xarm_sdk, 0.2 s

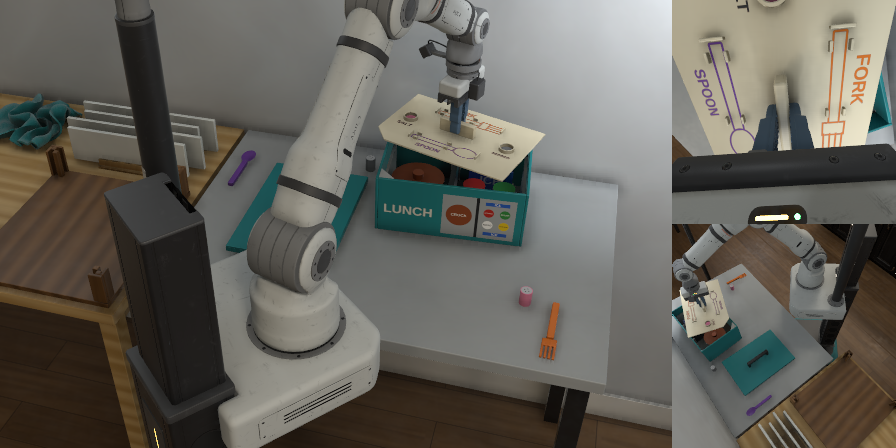R 601 250 241, -1 0 -100, 92 38 -1, 11. Base. Camera -426 -898 1177, 42 67 -62, 84 -54 -1
arm.set_servo_cartesian([601.4, 249.7, 241.2, -179.4, 0.0, 112.6])
arm.set_gripper_position(88)
base.move(0.0, 0.0, 0.0)

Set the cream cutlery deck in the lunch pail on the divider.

arm.set_servo_cartesian([621.8, 265.6, 213.9, -180.0, -0.2, 128.1])
arm.set_gripper_position(0)
base.move(0.2, 0.0, 0.0)
